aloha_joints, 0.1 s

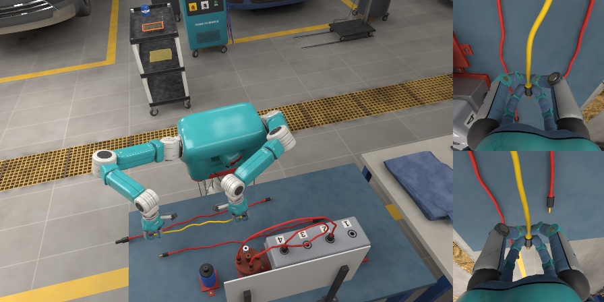R joints 120 91 -100 107 -73 89 -90, 451 -406 87, 6 -9 -99, 59 -80 11, 11, tips 0 -10 120, 10 0 120, 0 15 122, -14 0 122. L joints 131 17 -100 64 -54 84 -71, 483 -50 86, 5 9 -99, -73 -68 -10, 12, tips 0 10 120, 9 0 120, 0 -15 122, -14 0 122. Torso joints 255. Base. Camera 1148 -230 1213, -68 15 -72, 28 96 -6
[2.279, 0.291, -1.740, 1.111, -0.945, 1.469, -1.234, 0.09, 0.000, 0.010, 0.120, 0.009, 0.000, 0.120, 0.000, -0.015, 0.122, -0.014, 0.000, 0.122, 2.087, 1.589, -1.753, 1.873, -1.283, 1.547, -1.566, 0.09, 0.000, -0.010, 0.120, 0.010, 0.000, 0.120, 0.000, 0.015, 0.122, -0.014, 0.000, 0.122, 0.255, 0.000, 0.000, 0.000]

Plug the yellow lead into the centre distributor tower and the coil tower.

[2.328, 0.382, -1.716, 1.178, -0.952, 1.408, -1.138, 0.00, 0.000, -0.014, 0.101, -0.024, 0.000, 0.089, 0.000, 0.025, 0.087, 0.025, 0.000, 0.087, 2.123, 1.618, -1.693, 1.829, -1.227, 1.546, -1.523, 0.00, 0.000, 0.023, 0.088, -0.030, 0.000, 0.068, 0.000, -0.031, 0.065, 0.031, 0.000, 0.065, 0.255, 0.000, 0.000, 0.000]
